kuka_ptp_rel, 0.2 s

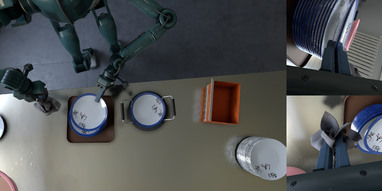R joints 111 48 -91 105 -82 96 -119, 465 -212 1030, 17 -2 -98, 8 100 -1, 7. L joints 69 43 -83 113 30 -29 -43, 530 7 927, 62 -69 -36, 24 -28 93, 3. Torso joints 318. Base. Camera 716 199 2000, -13 2 -99, 29 96 -2

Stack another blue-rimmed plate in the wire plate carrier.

R: GRIP(6.0)
L: PTP_REL {A1 0.68, A2 2.50, A3 2.18, A4 1.99, A5 -0.02, A6 -0.86, A7 1.24}
L: GRIP(0.0)
